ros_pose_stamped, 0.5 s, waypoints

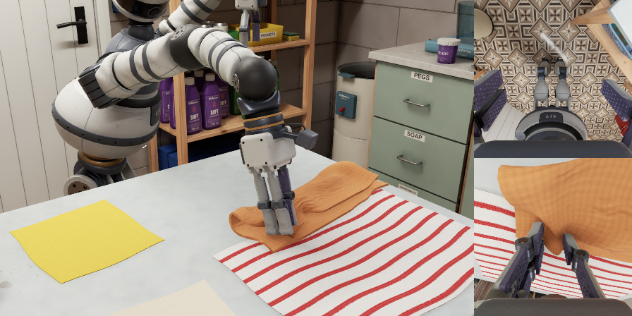R 490 -613 29, 24 -22 -94, 43 90 -10, 26. L 343 -7 196, 0 0 -100, 0 -100 0, 120. Camera 543 -1384 451, -15 91 -38, 99 16 -1
right_pose: {position: {x: 0.4903, y: -0.6133, z: 0.0286}, orientation: {x: 0.209, y: 0.964, z: -0.086, w: 0.143}}
right_gripper: {position: 0.0257}
left_pose: {position: {x: 0.3434, y: -0.0072, z: 0.1961}, orientation: {x: 1.000, y: 0.001, z: 0.001, w: 0.000}}
left_gripper: {position: 0.1200}

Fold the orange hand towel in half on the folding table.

right_pose: {position: {x: 0.4960, y: -0.6023, z: 0.0243}, orientation: {x: 0.209, y: 0.964, z: -0.084, w: 0.143}}
right_gripper: {position: 0.0073}
left_pose: {position: {x: 0.3438, y: -0.0079, z: 0.1960}, orientation: {x: 1.000, y: 0.001, z: 0.000, w: 0.000}}
